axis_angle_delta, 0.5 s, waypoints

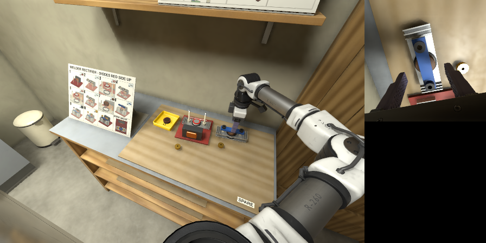R 819 1 932, 0 1 -100, -99 -10 0, 66. Base. Head 23 44. Camera 246 31 1456, 66 27 -70, 38 -92 0

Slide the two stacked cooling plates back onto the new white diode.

position: 0.0 0.0 -6.9
base: 0.0 0.0 0.0
head: 0.1 -0.1
